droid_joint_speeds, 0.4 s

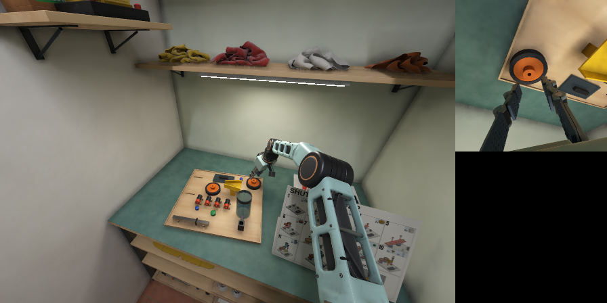R joints -6 68 22 52 -8 42 146, 747 258 95, 26 31 -92, -76 65 0, 42. Torso joints 400. Base. Camera 3 165 755, 78 28 -56, 33 -94 0

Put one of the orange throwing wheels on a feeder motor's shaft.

[-0.01, 0.02, -0.01, 0.00, 0.00, -0.02, 0.00, 0.69, 0.000, 0.000, 0.000, 0.000]
